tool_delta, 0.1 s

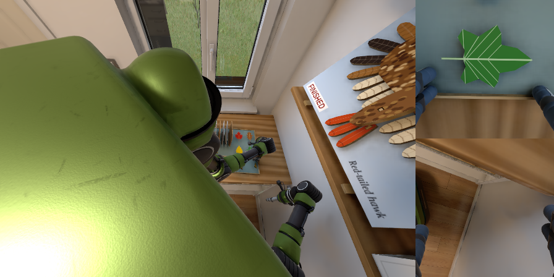R 432 893 140, 17 96 23, 89 -25 38, 126, tips 0 -75 146, 12 74 147, -12 74 147. L 345 911 433, -1 100 -1, 15 1 99, 110, tips 0 64 145, 12 -62 147, -12 -63 147. Base. Head 64 59. Camera 1734, 0 86 51, 100 0 0

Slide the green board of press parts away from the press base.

R500500500i500500500m500500500 L463491503498499500497t500499501i500501500m500502501 B500500500
